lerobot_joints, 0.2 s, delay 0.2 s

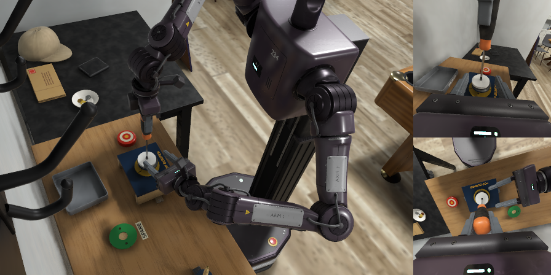R joints 144 -10 -143 88 -24 54 -164, 504 33 272, 0 1 -100, 1 100 1, 29. L joints 11 48 -20 107 -49 16 -142, 487 84 160, 30 -91 -27, -95 -31 0, 60. Torso joints 791. Base. Camera 681 708 1047, -32 -57 -76, -93 36 12
{"right_j1.pos": 143.9, "right_j2.pos": -10.1, "right_j3.pos": -143.3, "right_j4.pos": 87.7, "right_j5.pos": -23.7, "right_j6.pos": 54.5, "right_j7.pos": -163.7, "right_grip.pos": 26, "left_j1.pos": 10.5, "left_j2.pos": 47.6, "left_j3.pos": -19.6, "left_j4.pos": 107.4, "left_j5.pos": -48.9, "left_j6.pos": 16.4, "left_j7.pos": -142.4, "left_grip.pos": 55, "t1.pos": 790.9, "forward.pos": 0.0, "left.pos": 0.0, "turn_left.pos": 0.0}

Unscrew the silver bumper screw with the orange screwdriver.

{"right_j1.pos": 140.6, "right_j2.pos": -7.0, "right_j3.pos": -136.8, "right_j4.pos": 85.7, "right_j5.pos": -37.5, "right_j6.pos": 53.2, "right_j7.pos": -137.7, "right_grip.pos": 0, "left_j1.pos": 10.5, "left_j2.pos": 47.5, "left_j3.pos": -19.6, "left_j4.pos": 107.4, "left_j5.pos": -48.9, "left_j6.pos": 16.3, "left_j7.pos": -142.4, "left_grip.pos": 55, "t1.pos": 791.0, "forward.pos": 0.0, "left.pos": -0.1, "turn_left.pos": 0.0}
